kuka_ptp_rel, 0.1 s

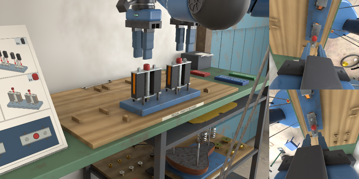R joints -20 1 110 0 -111 -70, 413 -96 177, 0 0 -100, 100 0 0, 28. L joints -20 1 110 0 -111 -70, 413 95 178, 0 0 -100, -100 0 0, 28. Torso joints 797. Base. Camera -136 627 311, 70 -64 -30, -67 -74 1

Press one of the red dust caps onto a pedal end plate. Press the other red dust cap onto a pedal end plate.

R: PTP_REL {A1 3.77, A2 -1.19, A3 1.37, A4 0.01, A5 -0.18, A6 -3.77}
L: PTP_REL {A1 3.71, A2 -1.20, A3 1.41, A4 0.00, A5 -0.22, A6 -3.71}
